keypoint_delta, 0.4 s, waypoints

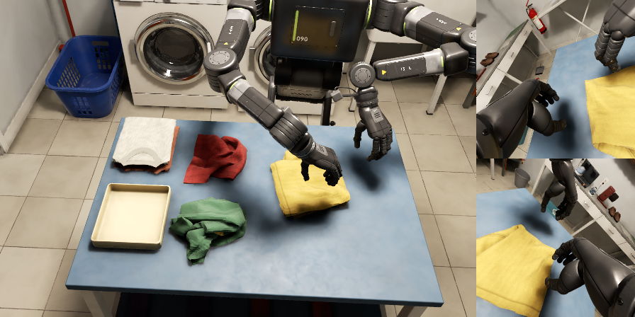R 232 915 800, 0 100 0, 99 0 15, 41, tips 15 19 125, 21 74 126, 4 75 125, -13 76 122, -28 77 109. L 383 916 901, -6 100 -3, -52 -1 85, 42, tips 15 -18 124, 21 -75 125, 4 -75 125, -12 -76 122, -28 -77 109. Base. Camera 1034, 1 73 69, 100 -2 0

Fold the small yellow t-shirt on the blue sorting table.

R450496522506500503498499498t500500500i500500500m500500500r500500500l500500500 L512495467538500511478499502t500500500i500500500m500499500r500500500l500500500 B500500500
